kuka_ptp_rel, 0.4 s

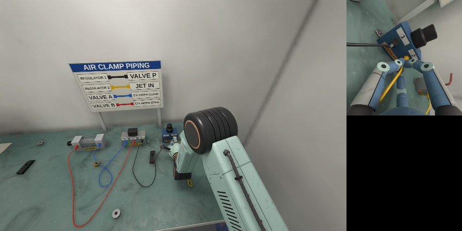R joints -16 45 118 17 -67 55, 607 122 900, 97 1 -25, 13 -87 48, 0, tips 0 -5 147, 3 3 142, -9 -6 145. Torso joints 260. Base. Head -7 38. Camera 54 200 1522, 79 -10 -61, -13 -99 0

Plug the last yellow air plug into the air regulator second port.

PTP_REL {A1 -0.44, A2 -0.60, A3 2.20, A4 0.27, A5 -1.74, A6 0.33}
GRIP(18.3)
SET_thumb({thumb_x 0.0, thumb_y -29.9, thumb_z 7.6})
SET_index({index_x 27.7, index_y 16.0, index_z 11.2})
SET_middle({middle_x -31.5, middle_y 12.3, middle_z 11.2})
SET_base({forward 0.4, left 0.0, turn_left -0.03})
